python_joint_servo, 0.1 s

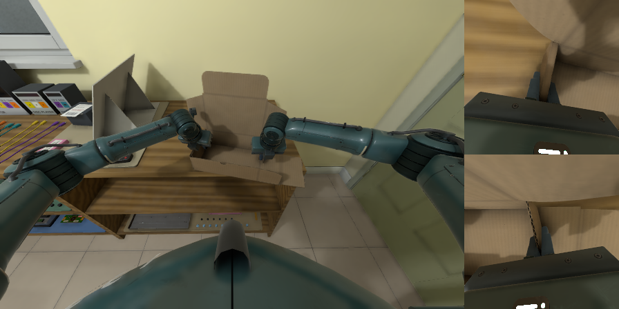R joints 77 32 -90 94 61 -75 66, 540 -123 818, 34 0 -94, 0 -100 0, 3. L joints 68 32 -77 89 51 -70 46, 594 121 829, 48 -10 -87, -20 -98 0, 9. Torso joints 332. Base. Head 0 45. Camera 107 0 1262, 71 0 -71, 0 -100 0
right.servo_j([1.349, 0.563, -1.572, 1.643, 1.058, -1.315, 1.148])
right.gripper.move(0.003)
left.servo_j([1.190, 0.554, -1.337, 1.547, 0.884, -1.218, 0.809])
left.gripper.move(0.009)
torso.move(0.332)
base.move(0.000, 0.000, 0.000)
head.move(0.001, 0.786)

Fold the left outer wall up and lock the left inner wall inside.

right.servo_j([1.341, 0.547, -1.567, 1.623, 1.068, -1.325, 1.176])
right.gripper.move(0.000)
left.servo_j([1.163, 0.543, -1.353, 1.524, 0.854, -1.187, 0.825])
left.gripper.move(0.000)
torso.move(0.331)
